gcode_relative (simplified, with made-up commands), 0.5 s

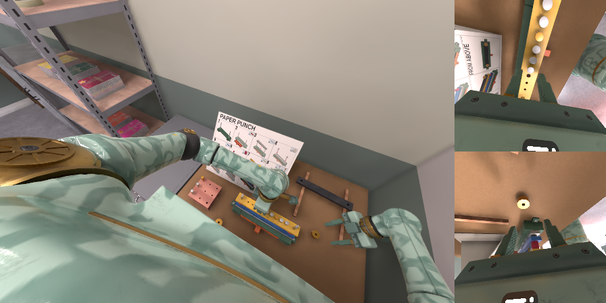R 399 -251 111, -25 43 -87, -87 -50 0, 55. L 330 31 161, -1 -1 -100, -100 -1 1, 32. Base. Camera 78 39 789, 53 33 -78, 53 -85 0

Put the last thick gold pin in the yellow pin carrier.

T2 G91 G1 X2.2 Y97.5 Z47.9 A-0.1 B-0.1 C0.0 S32.2
